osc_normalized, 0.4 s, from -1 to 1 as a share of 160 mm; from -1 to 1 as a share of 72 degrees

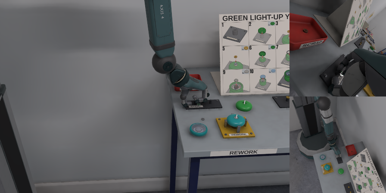R 587 73 2, 5 0 -100, 99 11 5, 9, tips 18 30 106, 18 65 107, 6 44 75. Camera 263 -808 627, 14 83 -53, 98 -17 -2

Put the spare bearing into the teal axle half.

[0.006, 0.001, 0.059, 0.000, 0.000, 0.000, 0.79, 0.000, 0.000, 0.000, 0.000, 0.000, 0.000, 0.000, 0.000, 0.000]
